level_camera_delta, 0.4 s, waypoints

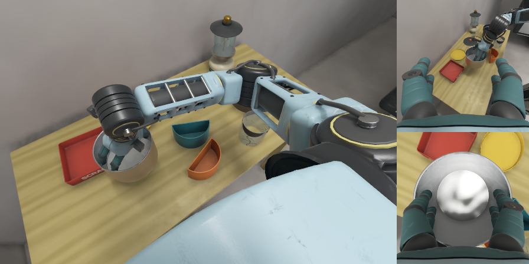R -197 448 230, -30 94 18, 53 1 85, 109, tips 18 -63 132, 19 62 132, -19 62 132, -19 -63 132. L -398 185 15, 36 47 81, 90 5 -43, 112, tips 19 66 131, 19 -66 131, -19 -66 131, -19 66 131. Base. Head -35 58. Camera 634, 0 85 53, 100 0 0

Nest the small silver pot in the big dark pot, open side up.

R578481592501537499503t501484493i500520490m500521490r500483492 L500500500500500500500 B500500500
